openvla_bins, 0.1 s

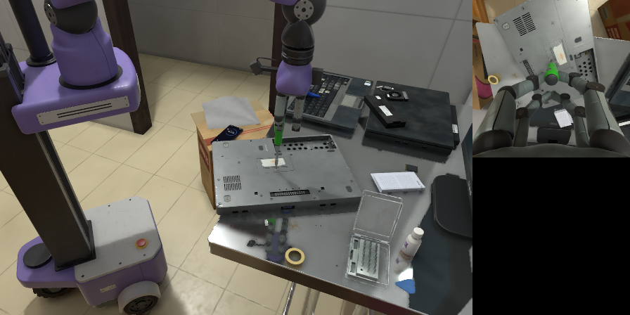R 115 -74 761, -1 77 64, 25 -62 75, 12, tips 18 -13 145, 18 15 145, -18 4 145, -18 -5 145. Camera 1311, -1 -77 -64

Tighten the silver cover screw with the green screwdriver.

127 130 126 128 156 152 0 128 128 128 128 128 128 128 128 128 128 128 128
